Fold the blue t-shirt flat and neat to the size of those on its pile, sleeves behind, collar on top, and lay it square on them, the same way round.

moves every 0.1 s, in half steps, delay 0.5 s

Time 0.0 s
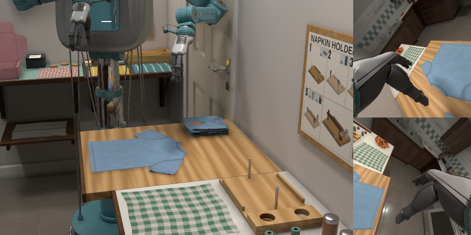C519 R417573636500600500482500402096t515488623i521606624m504606625e354536688 L499603652500600500518500598096t515512623i521394624m504394625e537557740

hold
B500499505
B500498517
B500496532
B499494547
B499492558
B499491565
B499491567
B500491565
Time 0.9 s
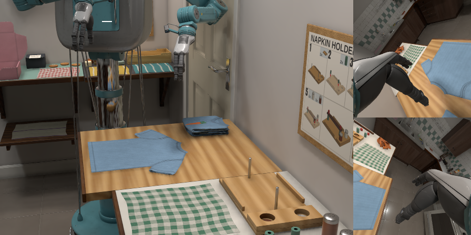C519 R422573636500600500487500401096t515488623i521606624m504606625e357536685 L503603656500600500513500599096t515512623i521394624m504394625e537557746

B500492559
B500494549
B499496535
B499498519
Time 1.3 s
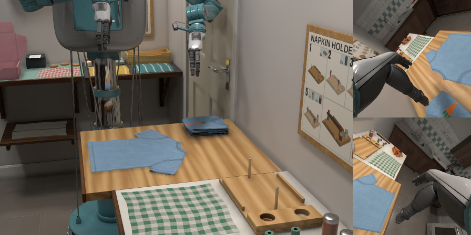C519 R441573640500600500506500400096t515488623i521606624m504606625e368536675 L516603675500600500494500600096t515512623i521394624m504394625e532557770

hold
hold
hold
hold
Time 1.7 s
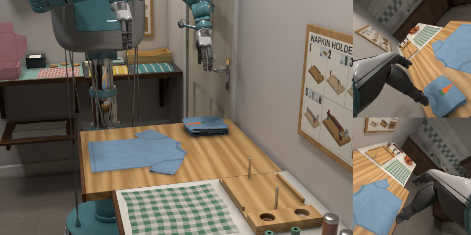C519 R455573645500600500521500402096t515488623i521606624m504606625e377536669 L524603692500600500479500598096t515512623i521394624m504394625e525557788

hold
R497500492t500502501i500498501m500498500 L496494486500502500500t500498501i500502501m500502500
R495500484500498500500t500507501i500493501m500492500 L491488468500504500500t500493501i500507501m500508500
R493500478t500511501i500489501m500488500 L488484455500504500500t500489501i500511501m500512500
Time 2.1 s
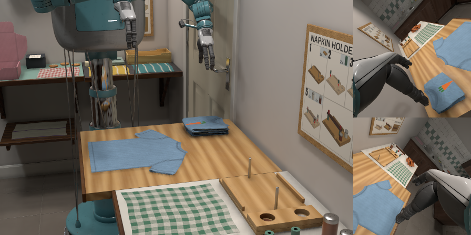C519 R456573646500600500522500403096t515488623i521606624m504606625e378536668 L525603693500600500478500597096t515512623i521394624m504394625e525557789

R492500477500498500500t500513500i500487500m500488500 L486482452500504500500t500487500i500513500m500512500
R491498475t500512500i500489500m500488500 L484480449500506500500t500488500i500511500m500512500
R492498472500498500500t500512500i500489500m500488500 L482478443500506500500t500488500i500511500m500512500
R489498469500498500500t500514500i500488500m500488500 L482476438500506500500t500486500i500512500m500512500
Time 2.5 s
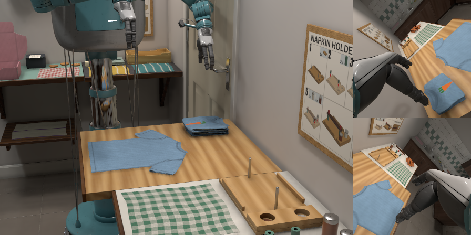C519 R456573644500600500523500403096t515491624i521602625m504603625e377536668 L524602690500600500479500598096t515509624i521398625m504397625e526557786

R488498467500496500500t500513500i500489500m500488500 L481474434500508500500t500487500i500511500m500512500
R488498467t500511500i500488500m500488500 L479474430498508501500t500489500i500512500m500512500
R488500467499498498500t500509500i500493500m500489500 L478474429498508501500t500492500i500505500m500505500
R487500465500498500500t500502500i500494500m500495500 L478472429500508500500t500498500i500505500m500505500
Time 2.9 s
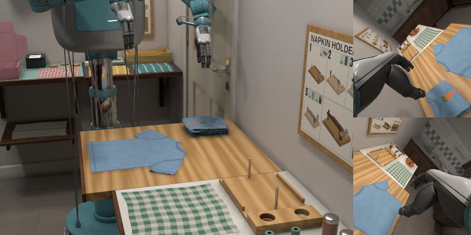C519 R454573639500600500524500403065t515507624i521586626m504587625e375535667 L521598679500600500483500598065t515493624i521414626m504413625e528560774

R489500464500496500500t500502500i500496500m500497500 L477472427500508500500t500501500i500501500m500501500
R488498463i500498500 L477472424500508500500t500495499i500506499m500503499
R488498463500496500500t501510498i500493498m500495499 L477472424498508501500t500499500i500501500m500501500
R488498463t500501500i500499500m500499500 L477470424497508499500t500495499i500503499m500502499
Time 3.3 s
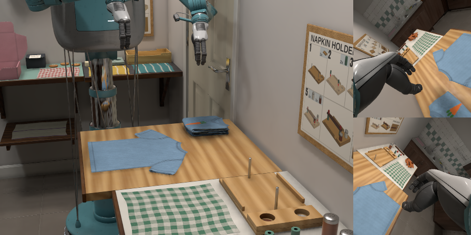C519 R452572632500600500526500403036t515521624i521572626m504572625e373534666 L516593664500600500488500599037t515479624i521427626m504427625e527562757

R486500464500498500500t500507499i500496499m500498499 L477472424499508498500t500501500i500498500m500500501
R487498465499496498500t499498501i500503501m500502501 L478472426500508500500
R489498464m500502500 L478472429500508500500
R490498466500498500500 L478474433497506499500
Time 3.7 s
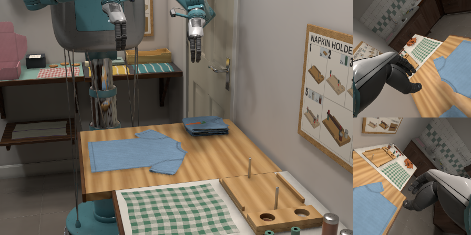C519 R449572624500600500529500404027t515525624i521567625m504568625e371533665 L511587648500600501494499600031t515476624i521431625m504429625e523561740

R489500469500498500500e497486495 L479474435497506499500m500500499
R490500470t500499500 L482476438500506500500
R489498472500498500500 L483476440500506500500
R491498475500496500500 L483480444497506499500
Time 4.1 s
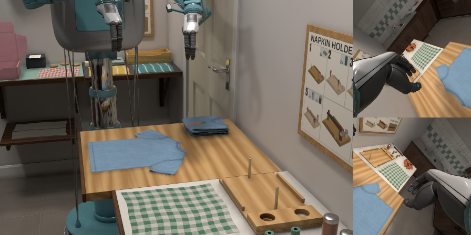C519 R446572617500600500531500405026t515527624i521567625m504568625e370532665 L507581633500600501500499600032t515477624i521430625m504429626e517556724

R492500477 L485482450497506499500
R493500478 L486484457500504500500
R495498482498498501500 L491486463500504500500
R496500491 L495490477
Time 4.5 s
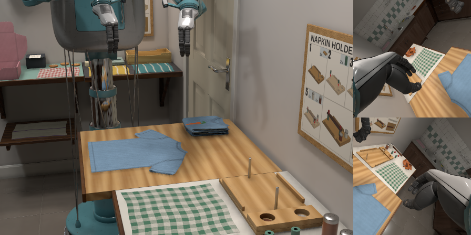C519 R444572610500600500532500405028t515525625i521568626m504569625e370530664 L502576619500600501505499600032t515477624i521430625m504430625e511549711

R498500497 L497496492
hold
hold
B501501495
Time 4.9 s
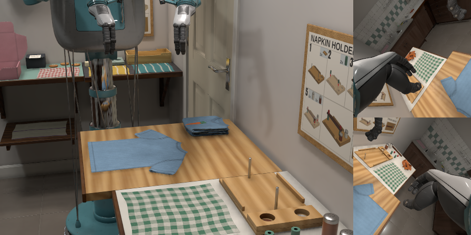C519 R443572605500600500534500406028t515525624i521568626m504569625e370529664 L500572610500600501508499600032t515477624i521430625m504429625e505542703

B503504481
B505508465
B507510459
B506508466
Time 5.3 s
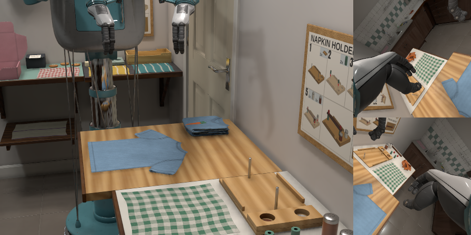C519 R443572605500600500534500406028t515525624i521568626m504569625e370529664 L499572609500600500509500600032t515477624i521430625m504429625e505541702

B503504483
hold
hold
hold
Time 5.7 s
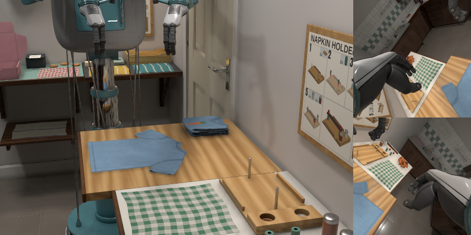C519 R432572602500600500526500403028t515525624i521568626m504569625e366529667 L489572600500600500518500598032t515477624i521430625m504429625e503541692

hold
hold
hold
hold
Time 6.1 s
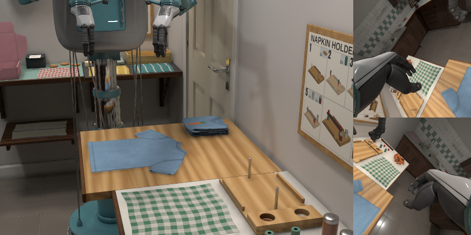C519 R429572601500600500523500403028t515525624i521568626m504569625e364529667 L486572597500600500521500598032t515477624i521430625m504429625e502541689

hold
R500504500 L500504500
R500512500e504520502 L500510500e497512499
R500520500e505534504 L500520500e497522499
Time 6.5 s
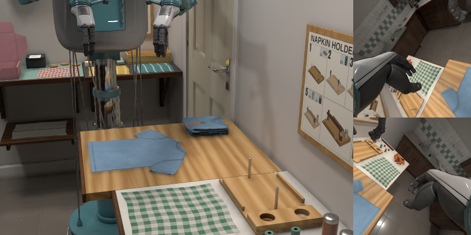C519 R429572600500600500523500403028t515525624i521568626m504569625e364529667 L486572597500600500521500598032t515477624i521430625m504429625e502541689

R500528500e504542502 L500528500e499532498
R502532499e503546501 L500534500e499538498
R500542500e504554502 L499540498e499544498
R500548500e504558502 L499548498e497548499
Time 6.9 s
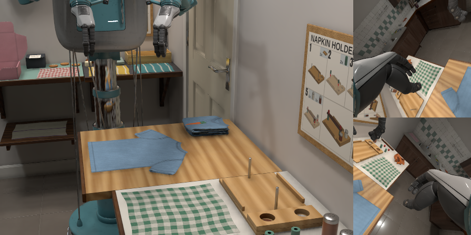C519 R429573600500600500523500403028t515525624i521568626m504569625e364530668 L486573597500600500521500598032t515477624i521430625m504429625e502542689

R500554500e504560502 L500554500e498552501
R500552500e503556501 L500552500e500550500
R500546500e502552499 L500544500e499546498
R499540498e502548499 L500540500e501544497
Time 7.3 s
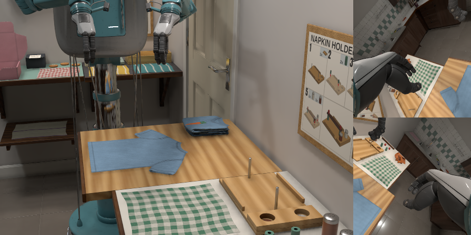C519 R429580600500600500523500403028t515525624i521568626m504569625e365540668 L486580597500600500521500598032t515477624i521430625m504429625e502550689

R500538500e502546499 L500538500e501544497
R500540500e502548499 L500540500e501544497
R500540500e501548497 L500540500e501544497
R500540500e501546497 L500540500e502544496
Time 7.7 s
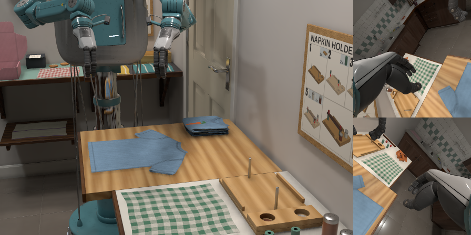C519 R429591600500600500523500403028t515525624i521568626m504569625e366552669 L486591597500600500521500598032t515477624i521430625m504429625e502561689

R500538500e501546497 L500538500e502544496
R500538500e501546497 L500538500e502544496
R500538500e501546497 L500540500e502544496
R500540500e501546497 L500542500e502544496
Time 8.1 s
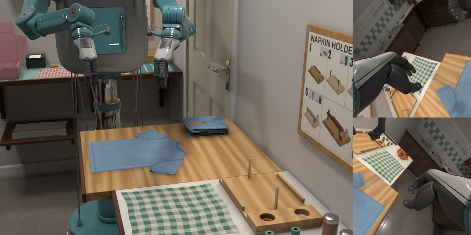C519 R429599600500600500523500403028t515525624i521568626m504569625e366562668 L486599597500600500521500598032t515477624i521430625m504429625e502570689

R500540500e501548497 L500540500e502544496
R500540500e501548497 L500540500e502544496
R500540500e501546497 L500540500e502544496
R500538500e501544494 L500538500e502542496
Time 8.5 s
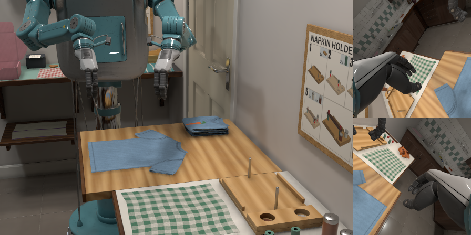C519 R429607600500600500523500403028t515525624i521568626m504569625e366572668 L486607597500600500521500598032t515477624i521430625m504429625e502580688

R500536500e501544494 L500536500e504542495
R500538500e501546494 L500538500e504544495
R500540500e501548494 L500538500e504546495
R500542500e501550494 L502542499e504548495
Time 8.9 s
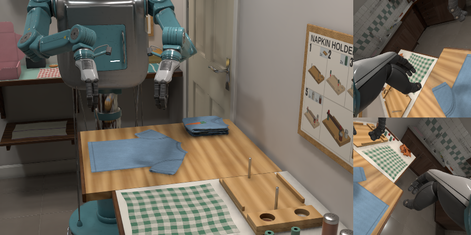C519 R429616600500600500523500403028t515525624i521568626m504569625e366582667 L486616597500600500521500598032t515477624i521430625m504429625e503589688

R500540500e501550494 L502540499e504548495
R500540500e501550494 L500540500e504548495
R500540500e501550494 L500540500e504548495
R500540500e501550494 L500542500e504548495
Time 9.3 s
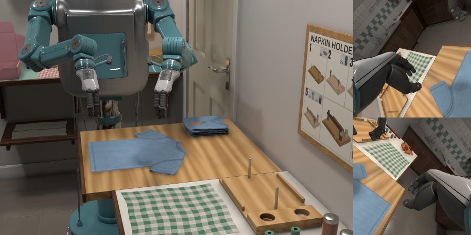C519 R429624600500600500523500403028t515525624i521568626m504569625e366592666 L486624597500600500521500598032t515477624i521430625m504429625e504599687

R500540500e501550494 L500540500e504548495
R500540500e501550494 L500540500e504548495
R500540500e503552493 L500538500e504548495
R500542500e504554495 L500540500e504548495
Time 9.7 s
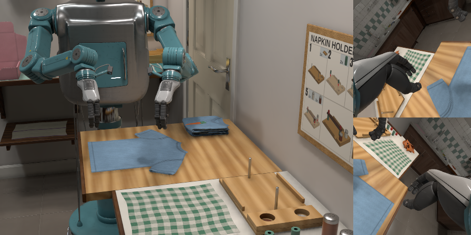C519 R429633600500600500523500403028t515525624i521568626m504569625e366603665 L486633597500600500521500598032t515477624i521430625m504429625e504609687

R500540500e504552495 L500540500e506548494
R500538500e503552493 L500538500e506548494
R500534500e505552492 L498532501e505548492
R500526500e506550491 L500526500e506544491
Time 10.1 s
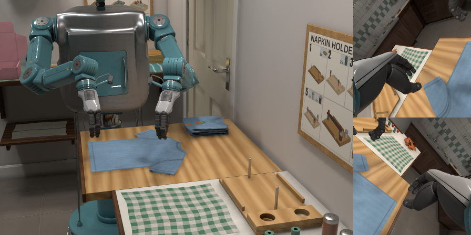C519 R429641600500600500523500403028t515525624i521568626m504569625e366614664 L486641597500600500521500598032t515477624i521430625m504429625e505619686

R500518500e507536496 L501518502e505530492
Re507522500 L501510502e502516496
R499502503
L498502501
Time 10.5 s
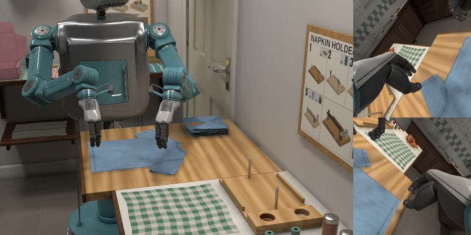C519 R429649600500600500523500403028t515525624i521568626m504569625e366625663 L486649597500600500521500598032t515477624i521430625m504429625e506630685

hold
hold
hold
hold
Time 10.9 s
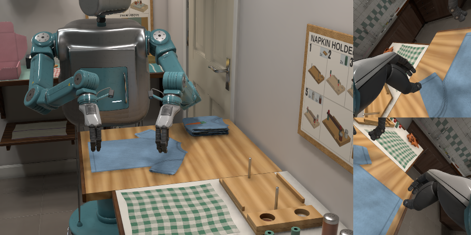C519 R429651601500600500523500403028t515525624i521568626m504569625e368631662 L486651597500600500521500598032t515477624i521430625m504429625e507634684

R500504500 L500504500
Re500496504 Le498494504
Re501488509 Le495486508
Re500480512 L500502500e495480510
R500504500e500478514 Le494476513
Re499474517 Le493472514
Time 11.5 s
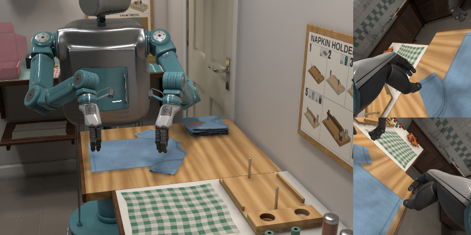C519 R429652601500600500523500403028t515525624i521568626m504569625e367631663 L486652597500600500521500598032t515477624i521430625m504429625e507634684

Re500470519 Le493468514
Re500468519 Le490466514
Re502466518 Le490466514
Re502466518 L500502500e490466511
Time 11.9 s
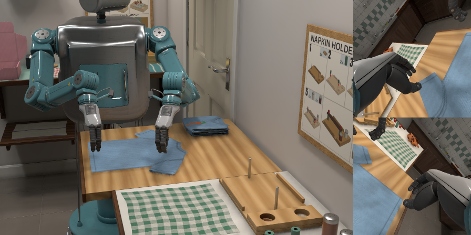C519 R429652600499600500523500403028t515525624i521568626m504569625e367627665 L486652597500600500521500598032t515477624i521430625m504429625e506630686

Re503468515 L500500500e490466511
R500500500e504472514 Le491470508
Re503476512 L500500500e493474507
R500498500e503480508 Le496480505
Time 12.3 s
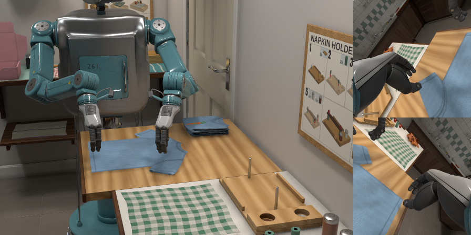C519 R429652600500600500523500403028t515525624i521568626m504569625e368620669 L486652597500600500521500598032t515477624i521430625m504429625e504623689

Re500486504 L500498500
hold
hold
hold
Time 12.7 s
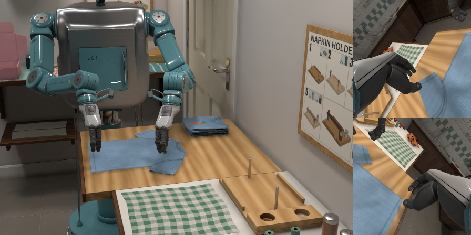C519 R429652600500600500523500403028t515525624i521568626m504569625e369614671 L486652597500600500521500598032t515477624i521430625m504429625e502616690

hold
R500506500 L503506501
R500514500 L506514501500502500500
R501522502 L506522501
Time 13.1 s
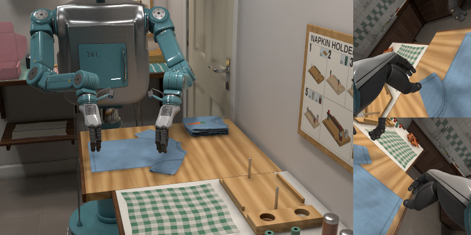C519 R429652600500600500523500403028t515525624i521568626m504569625e369612672 L486652597500600500521500598032t515477624i521430625m504429625e502614691

R501526502 L506526501500502500500
R501528502 L507530503500502500500
R501530502 L508530502500502500500
R501530502 L507530500500502500500
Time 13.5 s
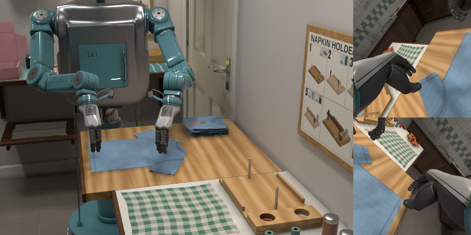C519 R429653600500600500523500403028t515525624i521568626m504569625e369613672 L486653598500600500521500598032t515477624i521430625m504429625e502615691

R501530502 L506530501500504500500
R503528501 L507528503
R503528501 L507526503500502500500
R501524502 L506524501500502500500
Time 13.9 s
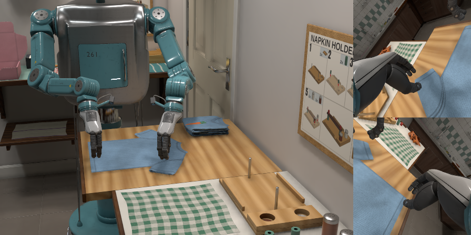C519 R429659601499600500523500403028t515525624i521568626m504569625e369614674 L488659598500600500522500597032t515477624i521430625m504429625e502616692

R499518503 L504520500
R500510500 L503510501
R500504500
hold
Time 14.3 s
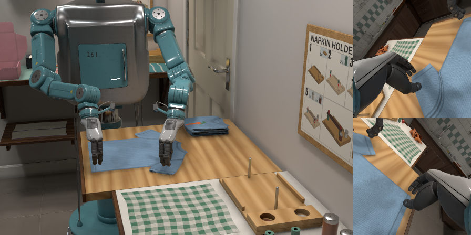C519 R430665601500600500523500403028t515525624i521568626m504569625e371616675 L489665598500600500524500597032t515477624i521430625m504429625e502617692

hold
hold
R500502500 L500502500
R500504500 L500504500
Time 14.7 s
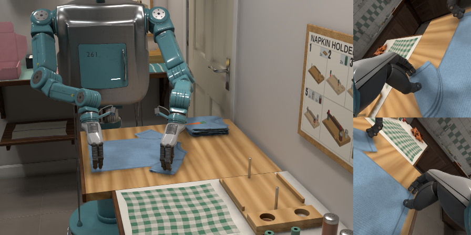C519 R430668601500600500523500403028t515525624i521568626m504569625e371616676 L490668598500600500525500597032t515477624i521430625m504429625e501617692

R500506500 L500506500
R501506502 L500506500
R501506502 L500506500
R500506500 L500506500
R500506500 L500506500
R500504500 L500506500
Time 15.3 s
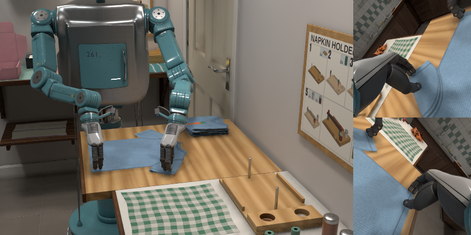C519 R430669601500600500523500403028t515525624i521568626m504569625e371616676 L490669598500600500525500597032t515477624i521430625m504429625e501617692

hold
Lt500496500i500502500m500501500
R500500500 Lt501492499i500505499m500502500
Lt501490498i500506499m500503499
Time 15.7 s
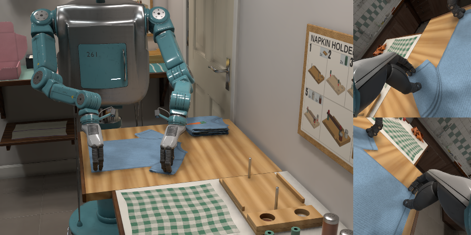C519 R430670601500600500523500403028t515525624i521568626m504569625e372617676 L490670598500600500525500597032t515477624i521430625m504429625e501617692

Lt500494499m500502500
R500502500 Lt499499500i500501500
Lt499502501
R500504500 L500502500t500503501i500499501
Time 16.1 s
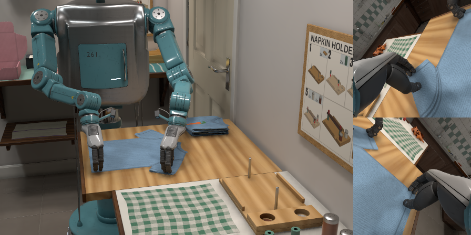C519 R430670601500600500523500403028t515525624i521568626m504569625e372617676 L490670598500600500525500597028t516474624i521432625m504430625e501617692

hold
Lm500501500
hold
hold
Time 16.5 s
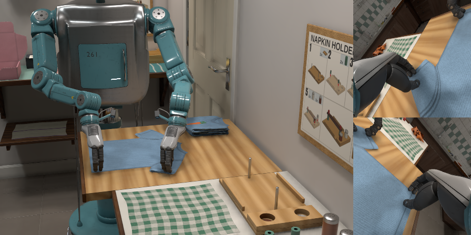C519 R430670601500600500523500403028t515525624i521568626m504569625e372617676 L490670598500600500525500597020t516469623i521435624m504432625e501617692

R499502503t500504500i500496500m500497500 L501502502t500499500i500501500m500502500
Rt500505500i500494500m500496500 Lt501488497i500507498m500505499
R498502504t500505500i500494500m500496500 L502502503t502477492i499515495m500509498
R498502504t500505500i500494500m500496500 L500502504t503471487i499519492m500511496
Rt500505500i500494500m500496500 L500500504t502479490i499515494m500509497
R499502503t500505500i500493500m500496501
R498502504t500505500i500493500m500496501 L502500503t503480490i500516494m500503499
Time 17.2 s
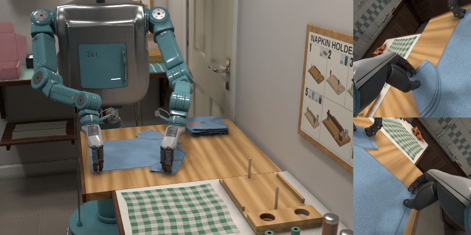C519 R430670602500600500523500403023t515528624i521565626m504566625e371617676 L490670599500600500525500597016t516468623i521437625m504435624e501617693

R498502504t500505500i500493500m500495500 L502500503t503479490i501517493m500504499
R498502504t500505500i500492499m500494500 L500500504i500518493
Rt500506500i500492498m500494500 L500500504t503478489i499519492m500505499
R498502504t500506499m500494499
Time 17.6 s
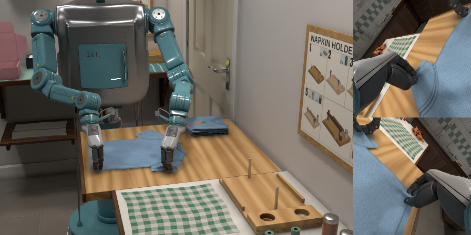C519 R429670603500600500523500403011t515533625i521558626m504561625e371617677 L490671600500600500525500597000t516457620i519443623m504445621e501618694

Rt500504499i500497499m500493499 L502502503t503477488i498520491m501505498
R499504503t500503499m500494499 Lt502478489i493517493m501506498
Rt500504499m500496500 Li494518492
Rt502518494i498489496m500496497 Lt505478489i499519491m500508497
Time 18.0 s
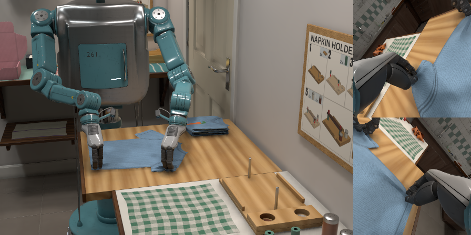C519 R429670603500600500523500403001t515537625i522551626m504555626e370618677 L490670600500600500525500597000t517456621i522443624m504447622e502619695

Rt503531487i497481491m501492494 Lt506477488i500520490m500509496
Rt505540480i496475487m501489493 Li497520491
Lt505477488
hold
